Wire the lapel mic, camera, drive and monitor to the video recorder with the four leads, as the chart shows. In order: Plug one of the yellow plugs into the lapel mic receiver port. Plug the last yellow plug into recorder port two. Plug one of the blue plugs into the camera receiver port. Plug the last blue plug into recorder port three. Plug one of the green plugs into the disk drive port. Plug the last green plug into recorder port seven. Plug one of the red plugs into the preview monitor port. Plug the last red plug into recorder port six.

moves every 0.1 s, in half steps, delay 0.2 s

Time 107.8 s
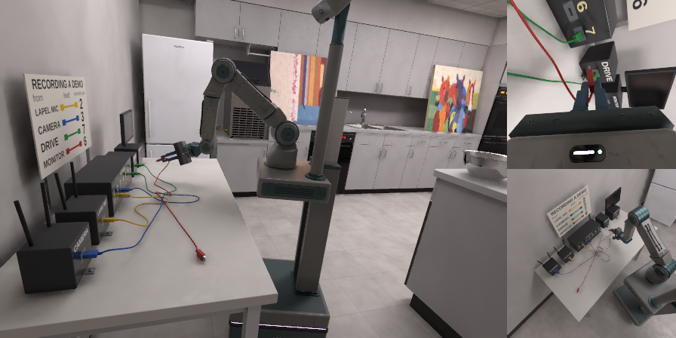C517 R395591558407535506466407517010e467485542

R460498606524528511500
R457502601523528509500
R448506592521526506500
R441512578518522505500
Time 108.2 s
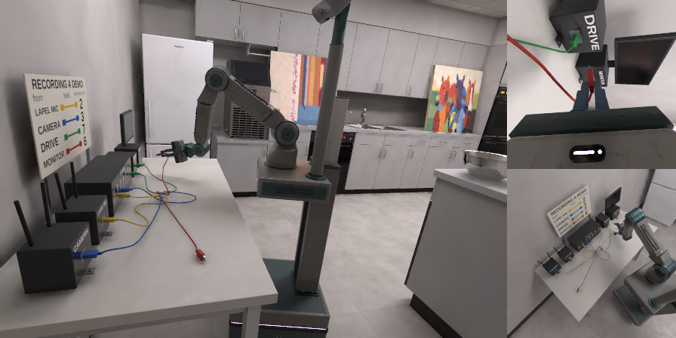C517 R386590582408524530477403507010e461493544

R429520552515516504500e469564504
R424526527511512502500e471566503
R433526504
R450522490
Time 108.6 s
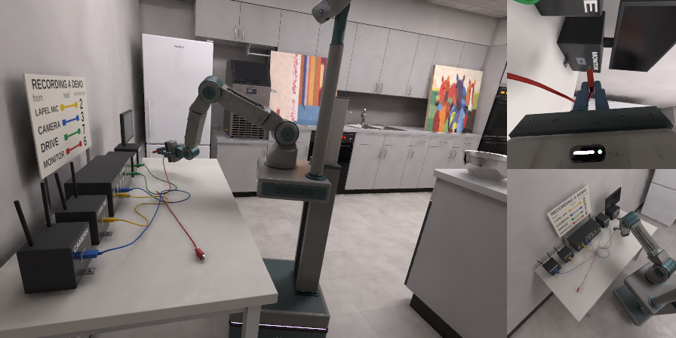C517 R374593598413515547482402496010e454506544

R473514489
hold
hold
hold
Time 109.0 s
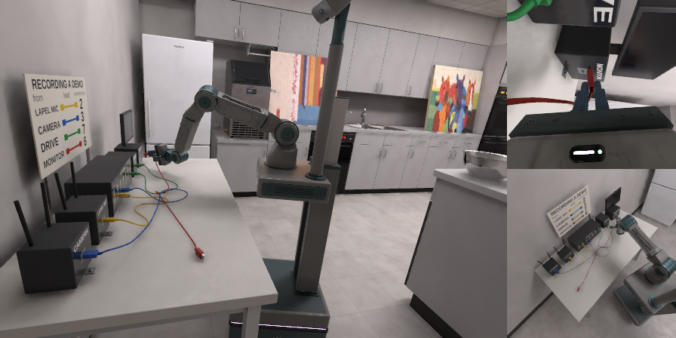C517 R363597598415513550482402495010e451514544

R493508519500502500500
R489514538500504500500
R487518549501504502500
R486518548501504502500
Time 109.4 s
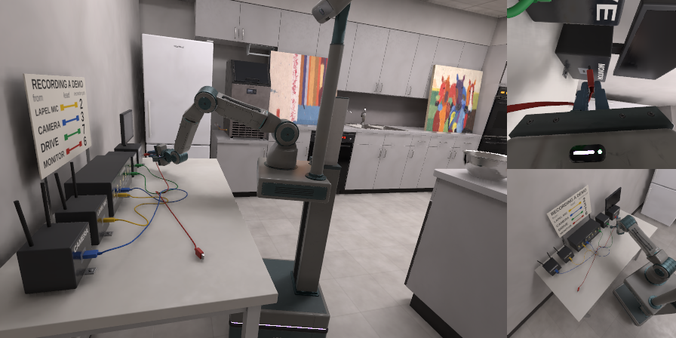C517 R362598601415513551481402495010e450515544

R484518544
R483516540500502500500
R482508527500502500500
R481504511
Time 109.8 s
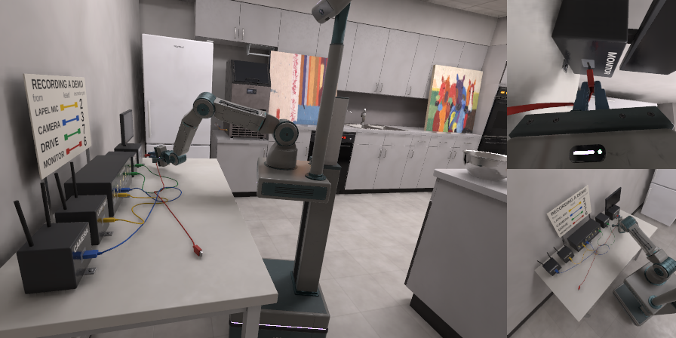C517 R359602611416513553482402495010e448521550

hold
hold
R500500500
hold
